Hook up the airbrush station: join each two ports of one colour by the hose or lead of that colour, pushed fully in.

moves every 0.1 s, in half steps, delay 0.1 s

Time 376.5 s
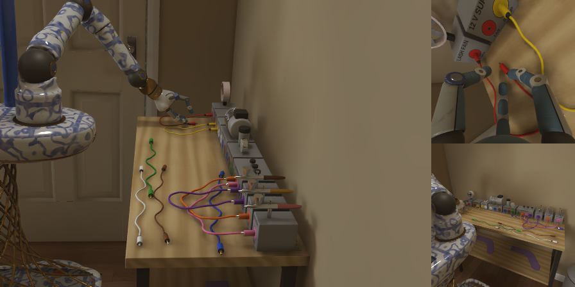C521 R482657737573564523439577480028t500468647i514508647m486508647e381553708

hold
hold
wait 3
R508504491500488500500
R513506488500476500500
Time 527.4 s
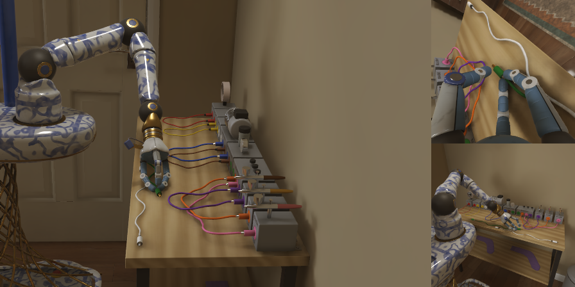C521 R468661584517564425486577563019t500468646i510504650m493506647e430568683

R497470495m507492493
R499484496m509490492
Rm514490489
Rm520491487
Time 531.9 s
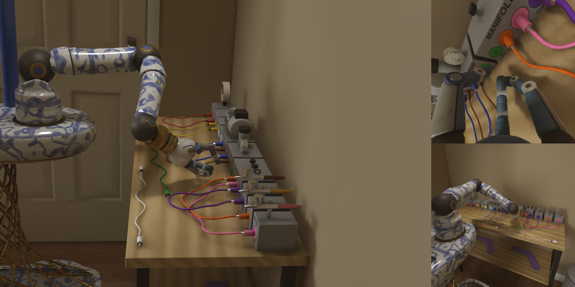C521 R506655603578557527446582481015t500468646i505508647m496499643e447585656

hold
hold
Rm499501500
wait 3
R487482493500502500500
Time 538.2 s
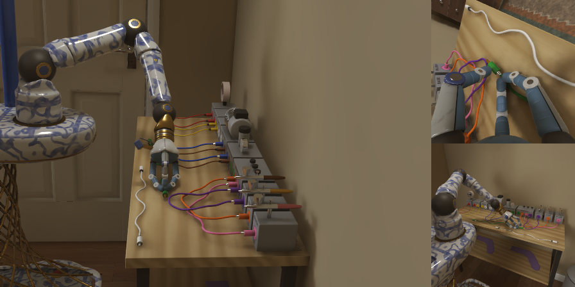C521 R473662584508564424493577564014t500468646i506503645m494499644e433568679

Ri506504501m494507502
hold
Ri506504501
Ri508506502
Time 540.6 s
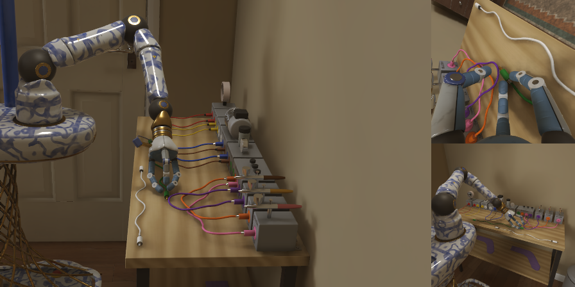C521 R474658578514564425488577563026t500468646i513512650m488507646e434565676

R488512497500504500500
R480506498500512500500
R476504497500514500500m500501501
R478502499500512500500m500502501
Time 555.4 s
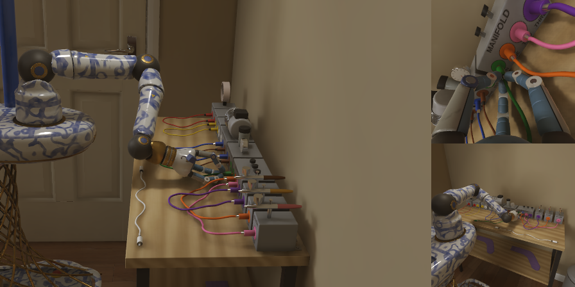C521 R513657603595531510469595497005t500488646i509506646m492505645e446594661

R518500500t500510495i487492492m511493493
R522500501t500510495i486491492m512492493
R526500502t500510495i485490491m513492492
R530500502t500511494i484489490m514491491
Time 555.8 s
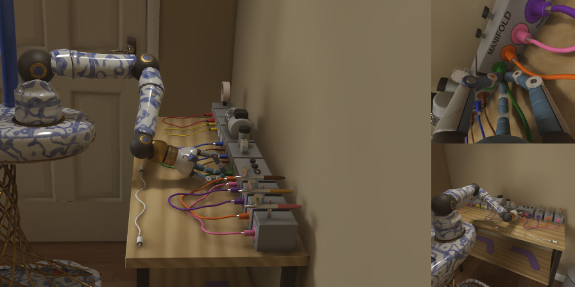C521 R514657603594532509469595497005t500490645i509507645m492506644e446594661

R536500504t500511494i484489489m515490490
R534500503t500511494i483489489m516490490
R536502504t500510495i484489490m515490491
Rt500507496i487489492m513490493
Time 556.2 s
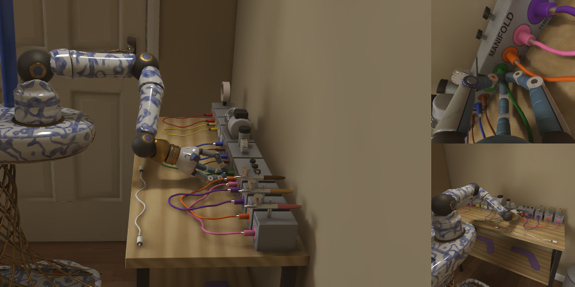C521 R516656603594532509468595497004t500492644i508508645m491507644e446593661

R524504501t500503499i492492496m508493497
R508508500t500500501i496494498m504495499
R500508500
R494506499t500502499i495495498
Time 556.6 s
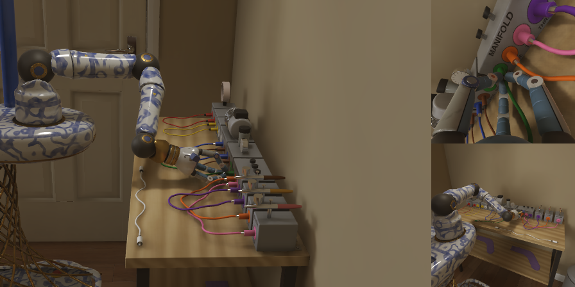C521 R515657603594532510469595497005t500490645i509507645m491506644e446594661

R494506499
hold
hold
Rt500501499i497499498m502500499
Rt500476500i503502500m491505499
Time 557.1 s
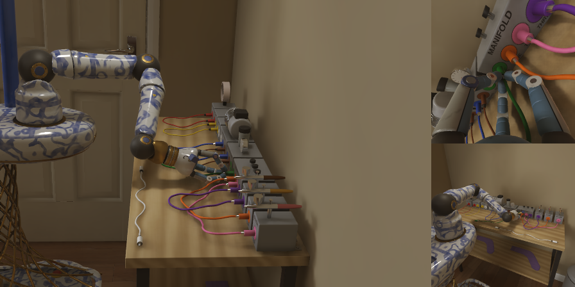C521 R515657603595531510469595497006t500489646i510505646m491504645e446594661

Rt500481496i504503500m487508498
Rt500478497i505503500m489506499
Rt500493500i502501500m499501501
Rt500499503i499500501m505497503
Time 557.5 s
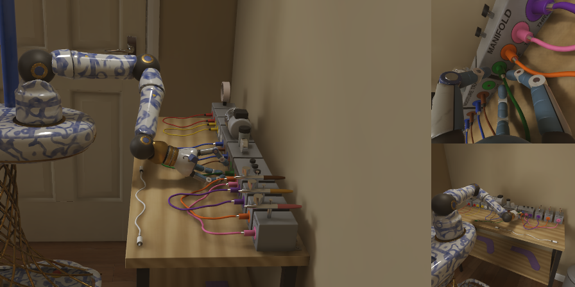C521 R514657604595531510469595497032t500465643i514508646m481510643e446594661

Rt500504503i498499501m507497503
hold
hold
Rm502499500
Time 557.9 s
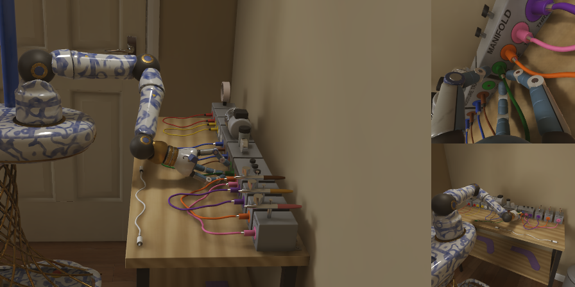C521 R514657603595531510469595497025t500468646i512507647m487507646e446594661

hold
hold
R498498498500500510500
R497494497500500520500
R495492497498500526500
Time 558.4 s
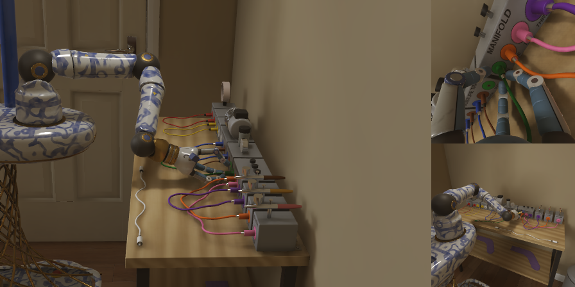C521 R514657604593536510464593497024t500468646i512507647m488507646e446593662

R495492495496500528500
R497492497496500530500
R495492497498500530500
R495492495499500524500
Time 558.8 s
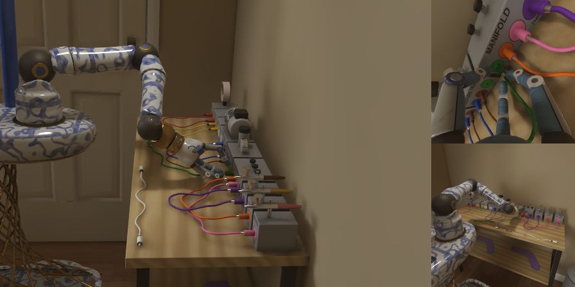C521 R513655603583555509445584494024t500468646i512507647m488507646e445586665

R497494497498500518500
R498498498497500512500
R498500498
hold
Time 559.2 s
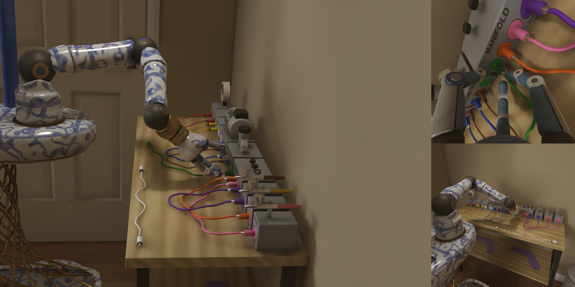C521 R513654603576564508436577493024t500468646i512507647m488507646e444581665

hold
R485482503502496500500
R470464508502492500500e479476539
R462466516500480500500
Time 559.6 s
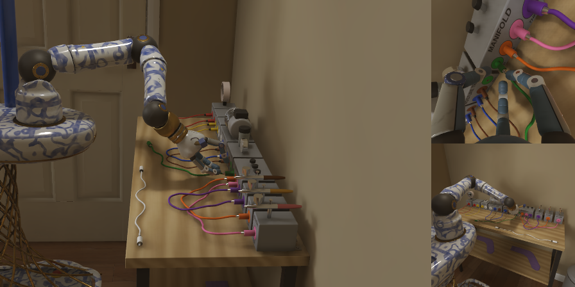C521 R511651604576564509436577493024t500468646i512507647m488507646e443579666

R464480525500468500500
R465492529502464500500
R465498531502462500500
R467502532502460500500
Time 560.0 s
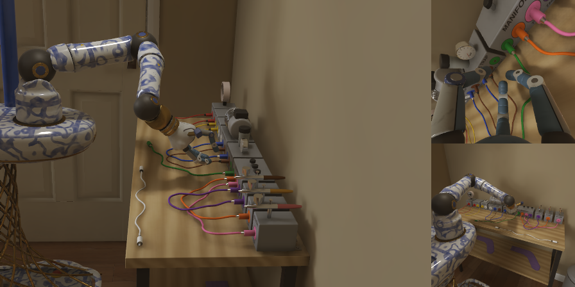C521 R503647611572565525439576478024t500468646i512507647m488507646e443577665

R468504534502460500500
R468502534502460500500
R468502534502462500500e492480509
R467502532502462500500e490458500
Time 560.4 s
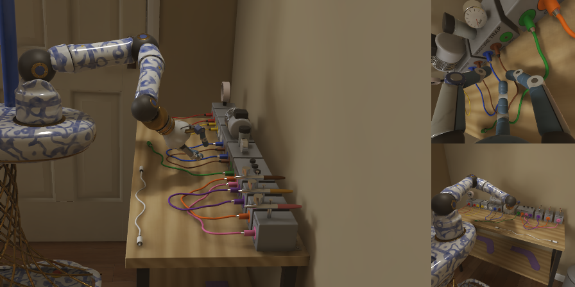C521 R496647619562565544447576462024t500468646i512507647m488507646e444578662

R466502534502460500500e488452497
R468502534502460500500e488454499
R468502534502460500500e487458503
R468502536500460500500e486466509
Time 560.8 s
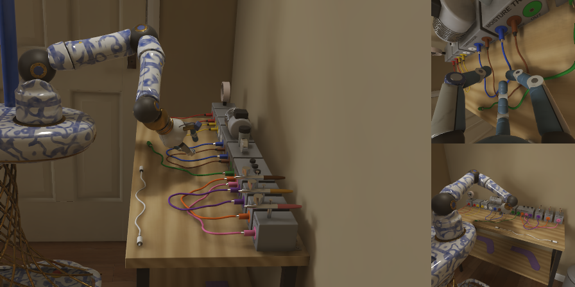C521 R488647627547564560460577449024t500468646i512507647m488507646e444570656

R468500534500462500500e485468513
R468500534502462500500e484470515
R468502534502460500500e484472515
R468502534500460500500e484474519
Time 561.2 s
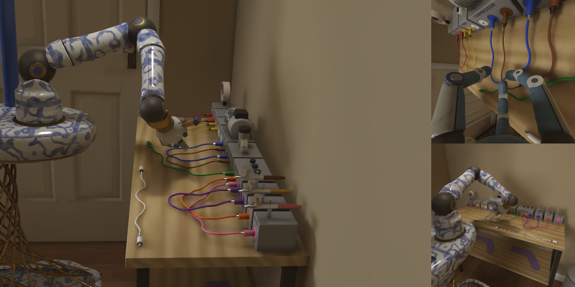C521 R481647636528564571476577440024t500468646i512507647m488507646e443564653

R468502534500462502500e484472519
R468502534500462502500e485476521
R468502534502462500500e485476521
R468504534502462500500e486486528
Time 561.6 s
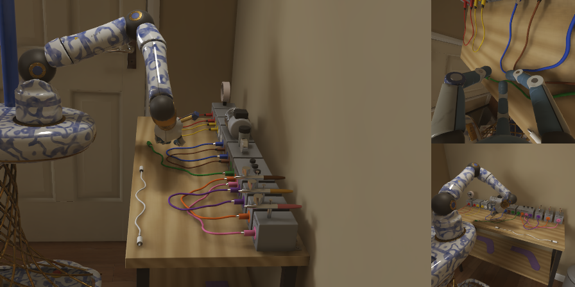C521 R474647644507565576494576436024t500468646i512507647m488507646e441559651

R470506534500462500500e486488528
R470510534500462500500e486488528
R469512532500464500500e489496532
R469514532500464500500e491498533
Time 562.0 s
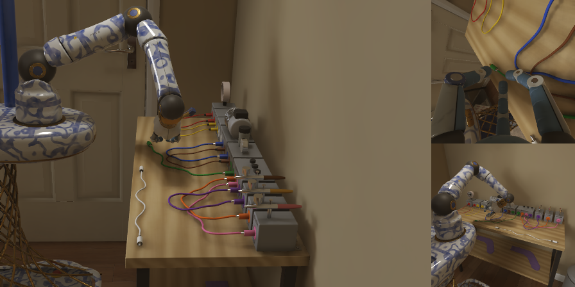C521 R467649652486565575512576437024t500468646i512507647m488507646e440556652

R471518531500464500500e492498527
R474518527500472500500
R477516522500480500500
R485508511
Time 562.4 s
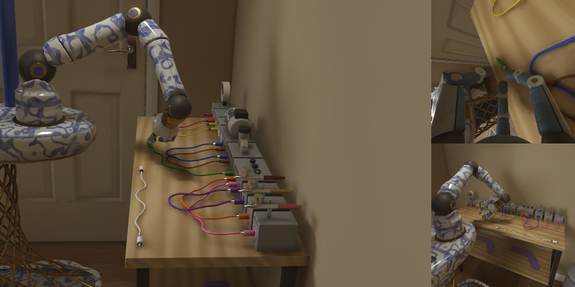C521 R460652659469565569527576441024t500468646i512507647m488507646e439555655

hold
hold
R498502498
R498504500
R494516511500502500500
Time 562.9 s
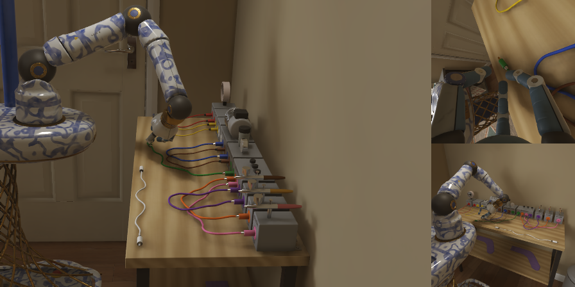C521 R459653660467565569528576442024t500468646i512507647m488507646e438556656

R489530524500506500500
R486538526500508500500
R490538520500508500500
R494532509
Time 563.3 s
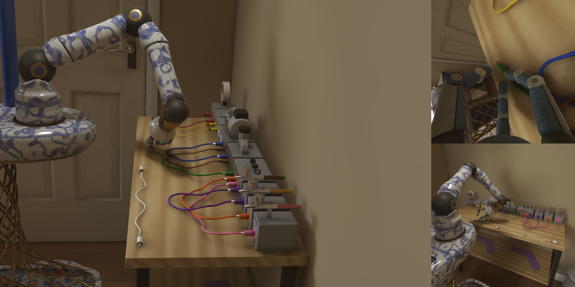C521 R458658665469565570526576441024t500468646i512507647m488507646e439557658

R496524501500502500500e502510509
R498514500
hold
Ri500505501
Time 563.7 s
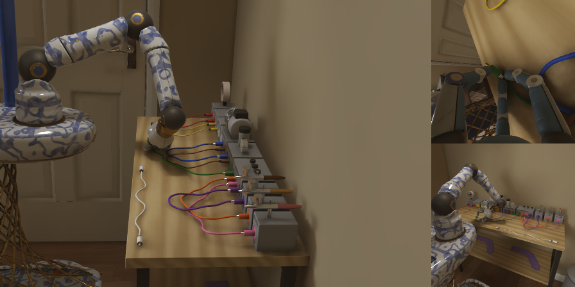C521 R457663667471564571524577440021t500468646i512504646m489504645e440559657

Ri501508502
Ri496504502m507498499
Ri487500497
Ri483499496
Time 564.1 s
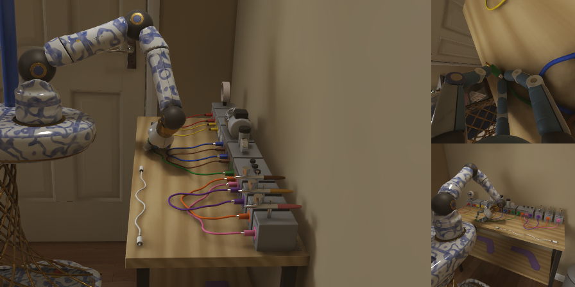C521 R457663667471564571524577440019t500468646i510504646m491503645e440559657

Ri481498493
Ri480497490
Ri482498488
Ri492499493
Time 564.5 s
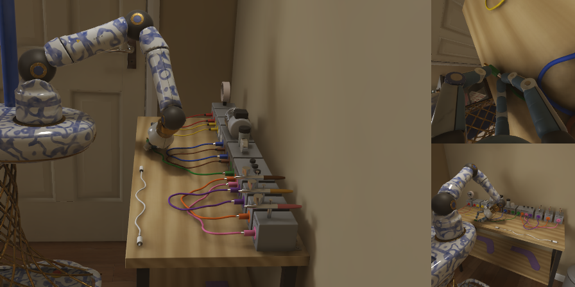C521 R457663667471564571524576440014t500468646i502502646m491501646e440559657

Ri500500498
Ri503501500
Ri502501501
hold
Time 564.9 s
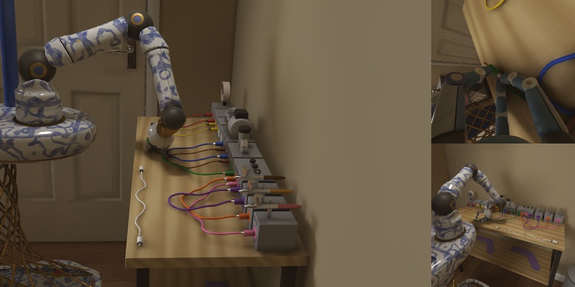C521 R457663667471564571524576440014t500468646i503501644m491501646e440559657

hold
Ri499500500
hold
Ri507505502m496506501
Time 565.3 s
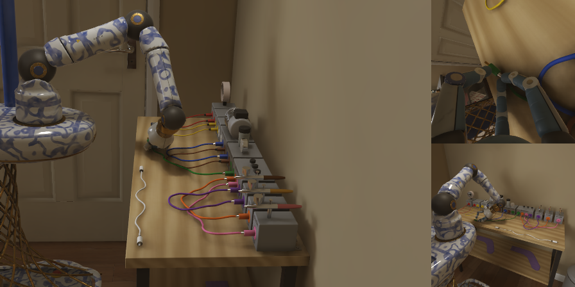C521 R457663667471564571524576440014t500468646i505502644m492501646e440559657

hold
hold
Ri507506502
Ri510508504m499503501
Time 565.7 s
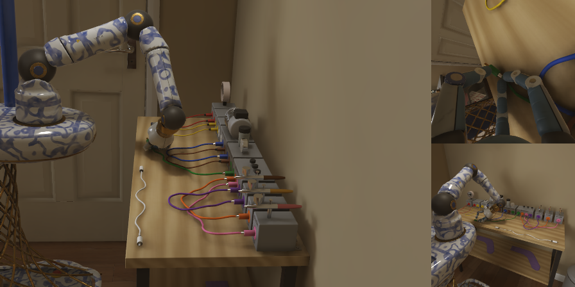C521 R457663667471564571524577440019t500468646i509504645m489503646e440559657

Ri512511505m499505501
Ri513513506m498507502
Ri513515506m497509502
Ri511515506m497509502
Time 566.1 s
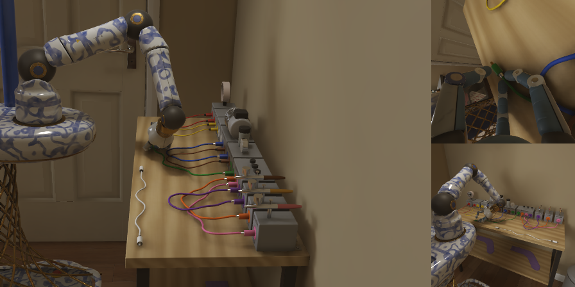C521 R457662667471564571524577440023t500468646i512505646m489506646e440559657

Ri509516506m496509503
Ri508516505
hold
hold
R496494509
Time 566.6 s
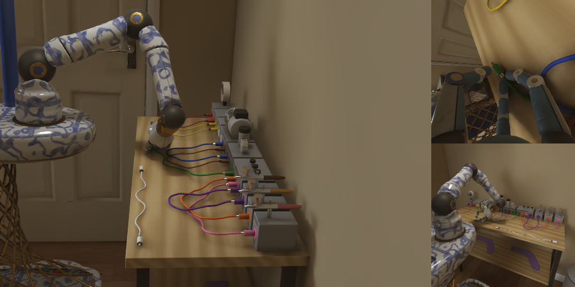C521 R457662667471564571524577441024t500468646i512507647m488508647e440559657

R494482519
R491484525i499495498m501495499
R493492521i496485495
R496504511i494486495m502494498
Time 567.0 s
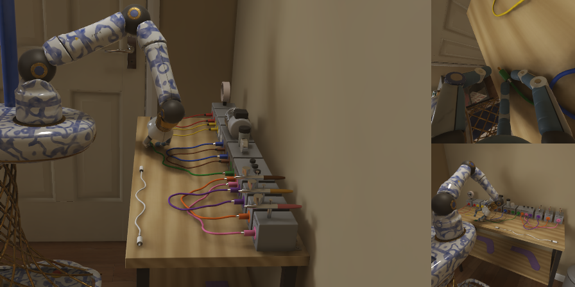C521 R456659671471565571524576440029t500468646i515512648m487510648e437555659

R496514499502498500500i498497499
R488512491502492500500i500503501
R478506487500486500500e497498503
R472502488500482500500i500504501e498484483
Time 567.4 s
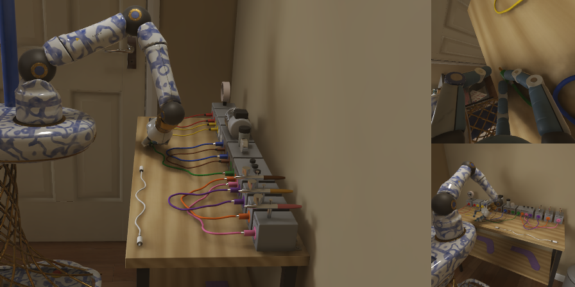C521 R454660672468564570526577442023t500468646i512504646m488506647e438556660

R474500486500484500500i500506501e498480473
R489498483500490500500i500507501e497488485
R502498482i500507501
R508502481i499504501
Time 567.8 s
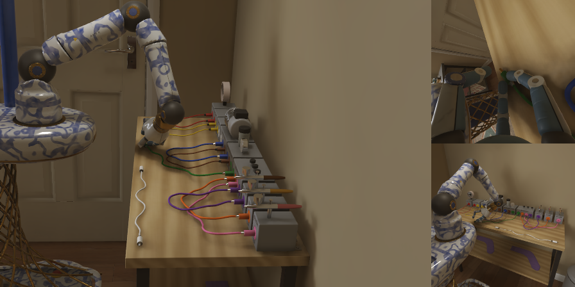C521 R451660669462564566532577444025t500468646i512510647m488507647e438552652

R508508481i499499500
R506514483i499493499m501501500
R505516487i499489498m502502500
R502512492i499494499m502502500
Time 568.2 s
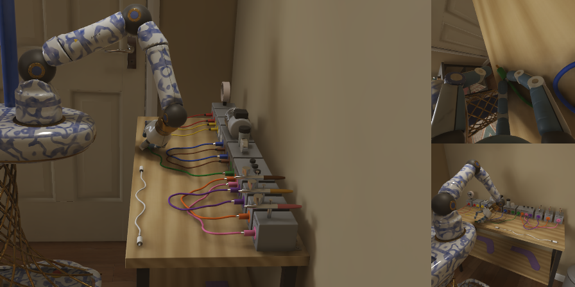C521 R453662666461564566531577444024t500468646i512508647m488507647e439554650

R499508496i500500499m501500500
R498506498i500503500m500501500
Rm499503501
Ri501505501m499505501
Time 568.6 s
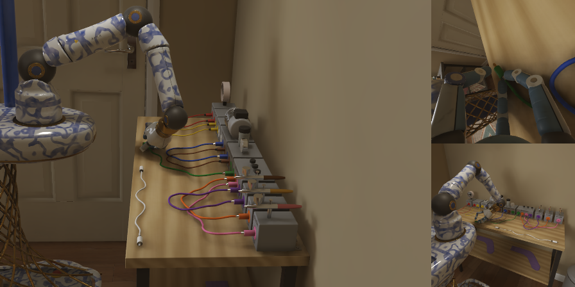C521 R453663665461564566531577444021t500468646i511504646m489505646e440556650

Ri502507502m498507502
Ri502509503m498509502
R505502497i503511503m497510502
R510502494i504512503
R510506492i505512503m498510502
R510510492
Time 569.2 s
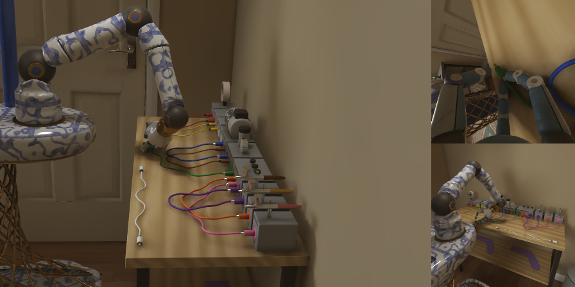C521 R454662665461564567531577445024t500468646i510507646m487508647e440555649

hold
hold
Ri503499501m504499499
Ri505499502m506499499
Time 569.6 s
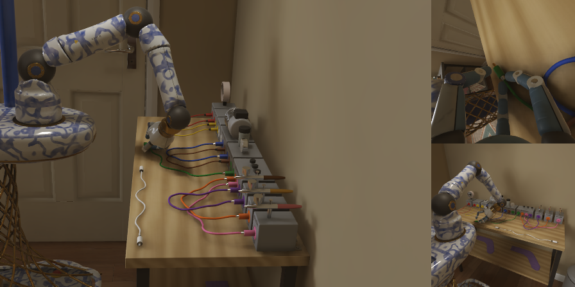C521 R455662665461564567531577445024t500468646i510507646m486507647e441556649

Ri495494499m511496498
Ri489494497m515495496
Ri486496497m516496495
Ri483497494m519496491
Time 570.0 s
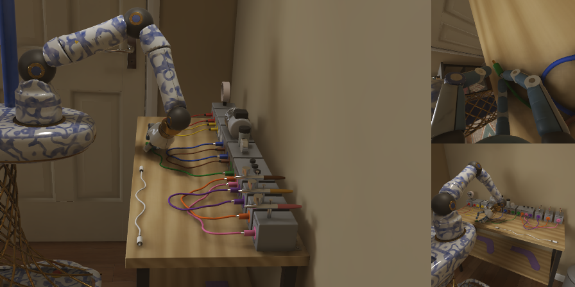C521 R455663664461564566531577444017t500468646i510502646m492503646e441557649

Ri478498489m521496487
Ri476500487m521499488
Ri477502487m520501488
Ri477505488m520503489
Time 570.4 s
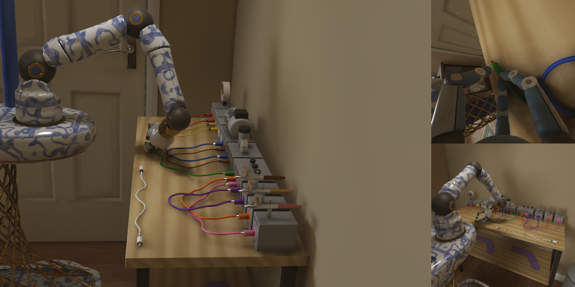C521 R455663665461564566531577444015t500468646i507501647m493502647e441557649

Ri478506488m520504489
Ri478506488m521504488
Ri479506488m523503487
Ri478505488m524501486
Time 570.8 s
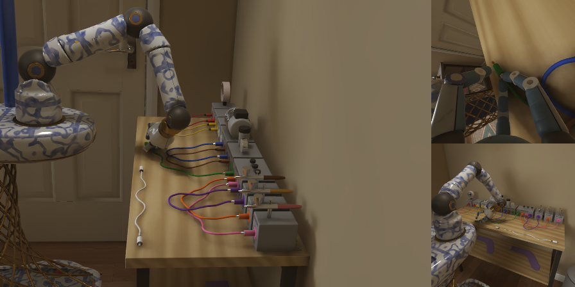C521 R455663665461564567531577444016t500468646i506504646m492504646e441556649

Ri477503486m526499484
R499502496i475501485
R499488496i474500484m525498484
R498472498i475499484m524497484
R498464498i476497485m523494485
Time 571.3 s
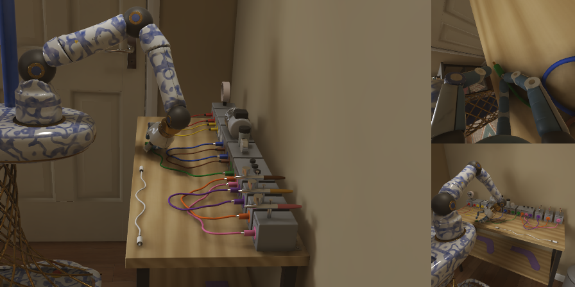C521 R455662665461564566531577444018t500468646i507506646m493507646e440555649

R498470498i477495485m522493485
R499484496i477494485m521492485
R499496496i478493485m521491485
Rm520491486
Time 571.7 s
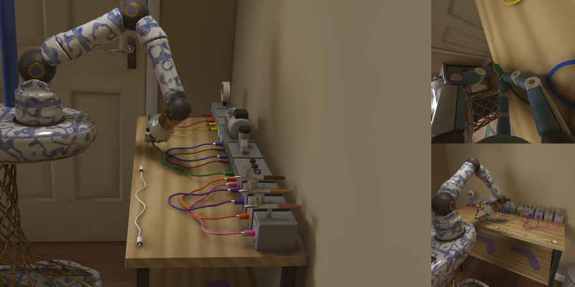C521 R455655665461564566532577444016t500468646i506504645m493505645e437551649

Ri478495486
hold
R499498496
R507480487504504501500
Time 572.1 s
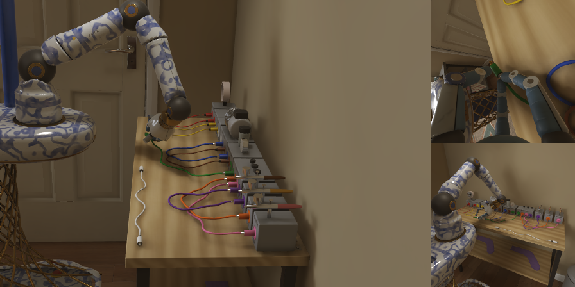C521 R455655665461564566531577444015t500468646i506501644m492501644e437551649

R513462478507512504500
R516456475513522507500
R516456473517528508500
R516458473519532506500
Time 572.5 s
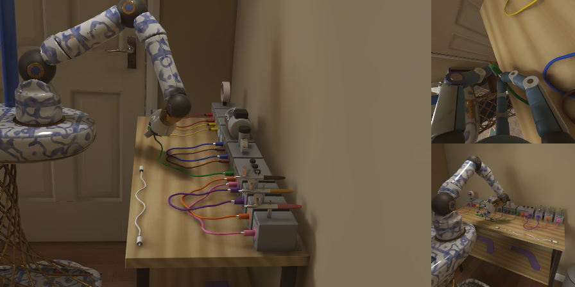C521 R458648662466559573524580446015t500468646i506501644m492501644e437548644

R516458473521532507500
R516458473520532504500
R518460471518534504500
R521460468514536503500
